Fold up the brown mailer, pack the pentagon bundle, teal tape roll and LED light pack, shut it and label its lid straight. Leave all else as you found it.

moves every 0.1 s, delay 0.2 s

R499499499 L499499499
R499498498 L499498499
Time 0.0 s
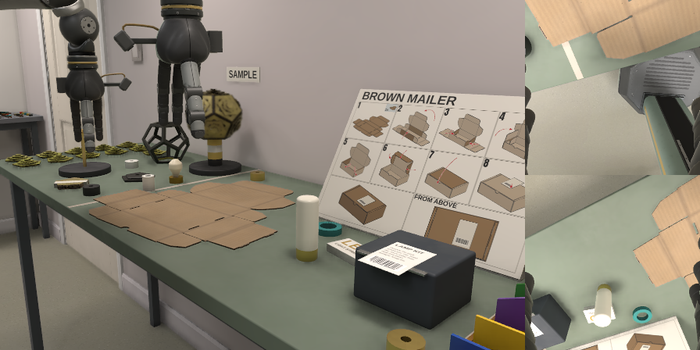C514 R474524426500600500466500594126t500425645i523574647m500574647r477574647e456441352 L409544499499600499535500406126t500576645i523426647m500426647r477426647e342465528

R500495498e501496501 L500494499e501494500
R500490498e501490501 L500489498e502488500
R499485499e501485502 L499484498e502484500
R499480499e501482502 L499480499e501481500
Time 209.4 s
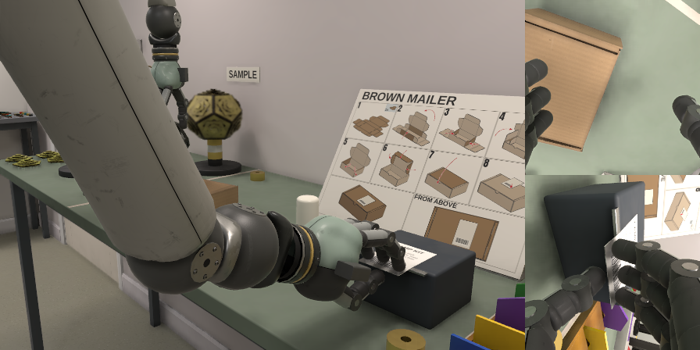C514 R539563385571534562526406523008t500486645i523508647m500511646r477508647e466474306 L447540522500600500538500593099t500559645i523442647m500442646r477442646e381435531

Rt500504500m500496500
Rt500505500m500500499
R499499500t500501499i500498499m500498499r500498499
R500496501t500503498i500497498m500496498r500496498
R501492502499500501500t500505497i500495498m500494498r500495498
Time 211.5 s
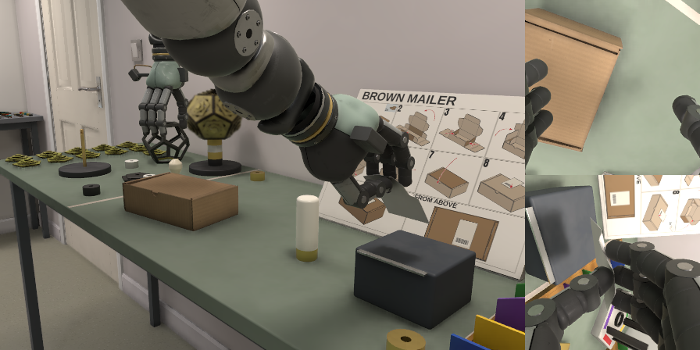C514 R540536386564552556539415534000t500492644i523504646m500506647r477503645e462452291 L447540522500600500538500593099t500559645i523442647m500442646r477442646e381435531

R481495523500499500500t500503499e508499509
R474494533500498500500
R469493541499497500500
R466494544499497501500
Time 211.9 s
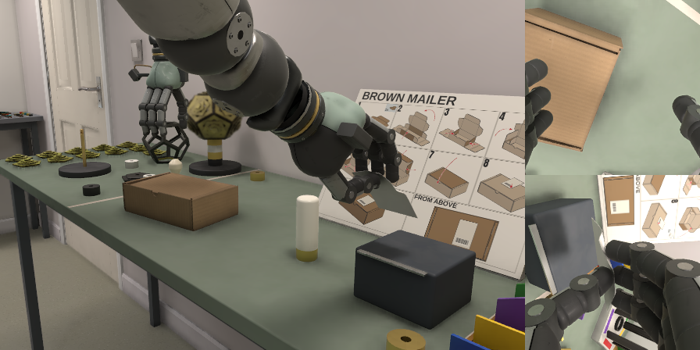C514 R536535391564552557539415534000t500492644i523504646m500506647r477503645e463452293 L447540522500600500538500593099t500559645i523442647m500442646r477442646e381435531

R465493545e517504524
R466494543500498501500e518503527
R466495543499497500500
R467498543499497500500
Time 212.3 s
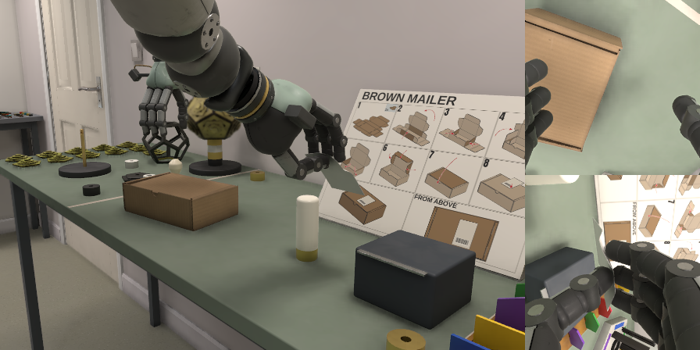C514 R522533410561553558539415537000t500492644i523504646m500506647r477503645e469454300 L447540522500600500538500593099t500559645i523442647m500442646r477442646e381435531

R466501543
R466502543500498501500e516511542
R466503543499497501500e514510542
R467503543e512511544
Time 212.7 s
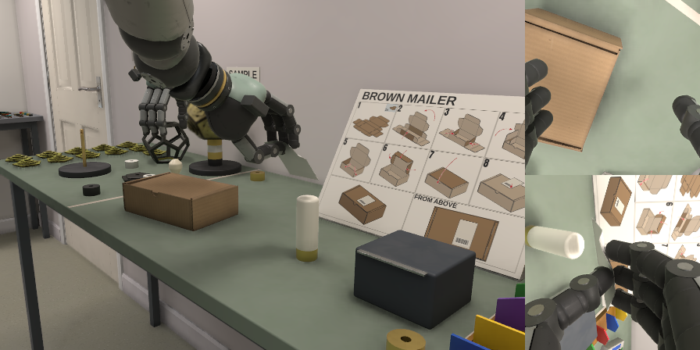C514 R508532429559554560538416539000t500492644i523504646m500506647r477503645e476458314 L447540522500600500538500593099t500559645i523442647m500442646r477442646e381435531

R466504543500498500500e509513545
R466503543500497500500e505515545
R466503543499497501500e501518546
R467504543499498501500e498519545
